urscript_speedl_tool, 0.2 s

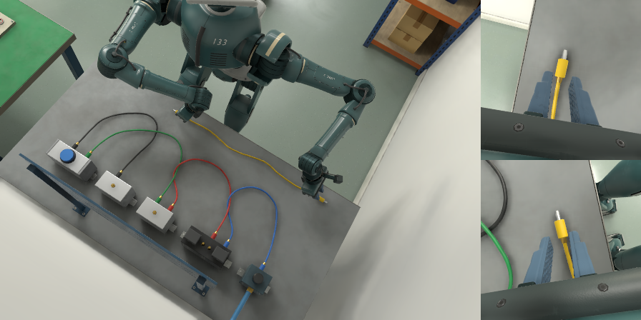R -95 1345 682, -36 90 23, 55 0 84, 23. L 414 1345 373, 38 90 -22, -52 1 -86, 22. Base. Camera 1392, 9 94 34, 100 -9 0

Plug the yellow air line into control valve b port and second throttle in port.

speedl(in_tool([-0.007, 0.005, 0.092, 0.06, 0.00, -0.14]), a=5) # right
rq_move(203) # right
speedl(in_tool([0.002, 0.005, 0.093, -0.01, 0.00, 0.04]), a=5) # left
rq_move(203) # left
set_base([0.000, 0.000, 0.00])
